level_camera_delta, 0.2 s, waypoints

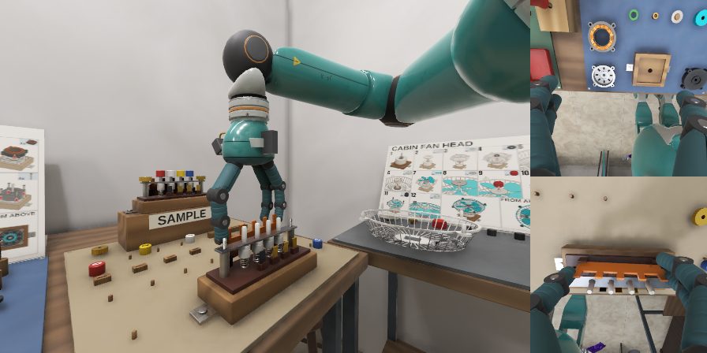R -22 75 303, 1 100 6, 60 -5 79, 94, tips 0 -57 145, 12 49 147, -12 59 146. L -434 -113 -68, 0 100 0, 70 0 72, 126, tips 0 75 145, 12 -74 147, -12 -74 147. Base. Head -46 1. Camera 158, 0 2 100, 100 0 0

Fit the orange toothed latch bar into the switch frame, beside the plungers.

R502505501496500505485t500506500i500500500m500489502 L501500500 E501501
